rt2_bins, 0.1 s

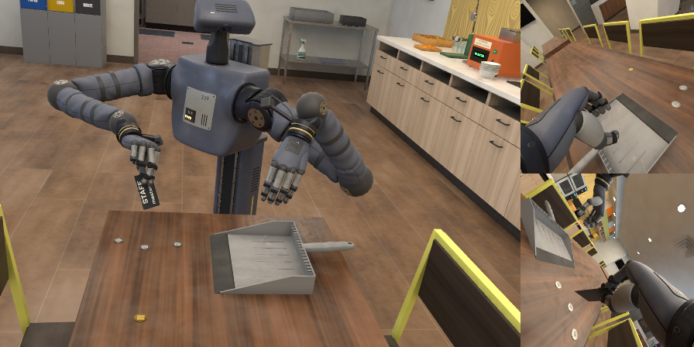R 487 180 134, 50 52 -69, -1 80 60, 0, tips 16 39 124, 25 48 125, 7 50 125, -10 43 56, -22 42 51. L 370 468 175, 14 -18 -97, -90 -43 -5, 43, tips 15 -18 124, 21 -76 125, 4 -76 125, -12 -76 122, -27 -79 109. Camera 1246 1041 661, -76 -52 -39, -60 79 11

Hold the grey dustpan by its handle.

0 128 130 127 123 127 130 255 128 128 128 128 128 128 128 128 128 128 128 128 128 128 128 120 139 127 139 128 137 139 128 128 128 128 128 128 128 128 128 128 128 128 128 128 128
